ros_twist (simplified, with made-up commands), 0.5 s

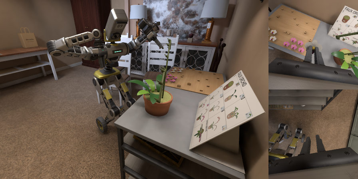R 303 -279 978, 14 0 -99, 49 -87 7, 19. L 498 121 1094, 61 33 -71, 48 -88 0, 10. Base. Camera 1086 -712 1244, -64 61 -46, 69 73 0

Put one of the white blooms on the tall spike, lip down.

right_twist: {linear: {x: 0.000, y: 0.000, z: 0.000}, angular: {x: 0.00, y: 0.00, z: 0.00}}
right_gripper: {position: 0.019}
left_twist: {linear: {x: 0.051, y: -0.147, z: 0.066}, angular: {x: 0.11, y: -0.28, z: 0.05}}
left_gripper: {position: 0.000}
cmd_vel: {linear: {x: 0.000, y: 0.000}, angular: {z: 0.000}}
